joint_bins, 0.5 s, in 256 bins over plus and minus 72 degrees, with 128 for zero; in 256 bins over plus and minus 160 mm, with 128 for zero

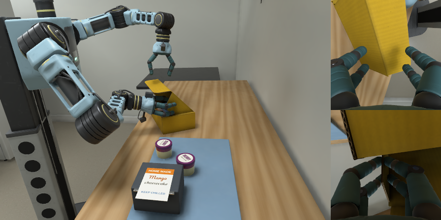R joints 30 36 -83 117 -41 -84 11, 477 -96 114, 96 -8 -25, 12 98 15, 0, tips 18 -11 130, 19 3 130, -19 8 131, -19 -6 131. L joints 105 20 -103 84 114 -85 50, 465 37 239, -16 -6 -99, -97 20 14, 65, tips 19 41 131, 19 -40 131, -19 -40 131, -19 40 131. Torso joints 732. Base. Camera 258 -965 474, 20 90 -38, 97 -24 -6

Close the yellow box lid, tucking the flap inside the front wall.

128 128 128 128 128 128 128 0 128 128 128 128 128 128 128 128 128 128 128 128 120 115 121 110 133 125 136 148 128 128 128 128 128 128 128 128 128 128 128 128 128 128 128 128
